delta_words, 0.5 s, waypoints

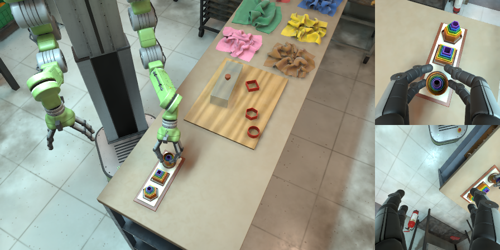R -441 964 626, 4 99 -11, 97 -1 22, 126, tips 18 -74 147, 18 74 147, -18 74 147, -18 -74 147. L -108 1165 651, -9 84 -53, -98 0 18, 20, tips 18 20 144, 18 -17 143, -18 -29 146, -18 29 146. Base. Camera 1237, -2 82 58, 100 2 0

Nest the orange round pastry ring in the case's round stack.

R right 0i500500500m500500500 L down 19 tipaway 0 open 5t500504501i500496501m500508498r500492498 B500500500
